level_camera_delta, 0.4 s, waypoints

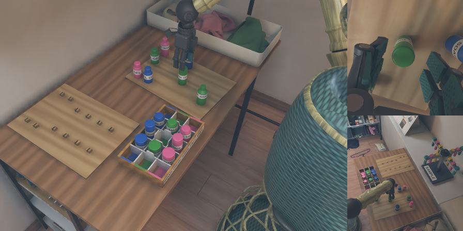R 68 798 1042, 0 100 0, 52 0 86, 60. Camera 1726, 2 74 67, 100 -3 0

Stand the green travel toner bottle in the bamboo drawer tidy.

R501514497500501500487
